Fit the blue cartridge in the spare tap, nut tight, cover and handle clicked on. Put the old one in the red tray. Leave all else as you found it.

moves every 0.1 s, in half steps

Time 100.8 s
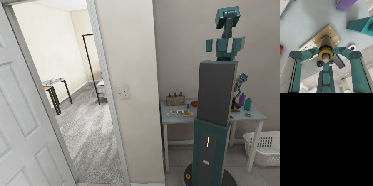C522 R739683610499600499520499402049t500467653i528516653m472516652e693630551

R498500502500614498500t500506500m504498501
R500500502500608498500m504498500
R500500502502572500500t500501500i496498500m505497500
R500500502502530500500t500505498i494497498m506497498
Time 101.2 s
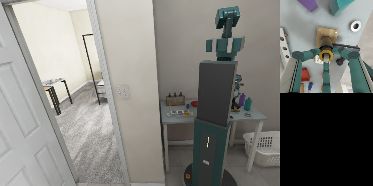C522 R739683611500600500451500413039t500472653i524514653m475514653e684635549

Rt500510496i488493495m512493495
Rt500506497i492496496m507496496
R500500500498494500500t500507498i491495496m508495496
R500500500498462500500t500507498i490495496m509495496
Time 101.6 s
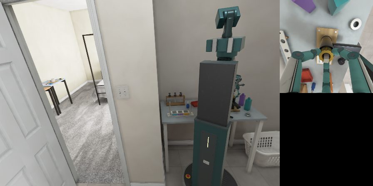C522 R739683611500600500450500414036t500474652i522513652m477513652e684635549

R498498498500422500500t500510496i487493494m512493494
R500500498500398500500i486492493m513492494
R500500498500394500500t500511495i485492493m514492494
R500498498500394502500t500513495i483490492m516491493
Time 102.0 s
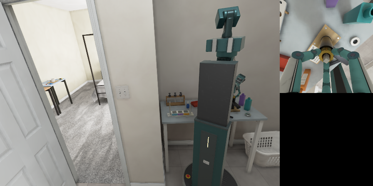C522 R739683611500600499512499401035t500474652i522513652m477513651e691631551

R500498498500394502500t500517493i478488488m521488489
R500498498500394502500t500526487i468482479m531482480
R500498498500398502500t500527486i467481478m532482479
R500496498500432502500
